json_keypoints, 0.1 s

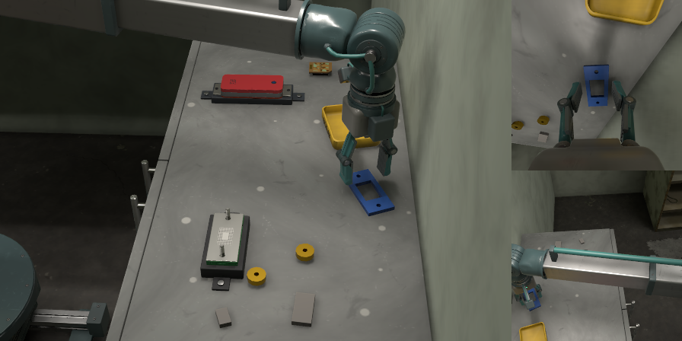R 918 -360 835, 0 0 -100, 97 23 0, 51. Base. Camera 697 -1208 1566, 4 76 -64, 100 -8 -3
{"arm": {"points": [918.0, -360.3, 955.1, 883.8, -368.5, 835.0, 953.1, -351.8, 835.3]}, "base": [0.0, 0.0, 0.000]}

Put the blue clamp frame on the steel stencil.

{"arm": {"points": [918.0, -360.3, 951.1, 883.8, -368.5, 831.0, 953.0, -351.8, 831.2]}, "base": [-0.1, 0.0, 0.000]}
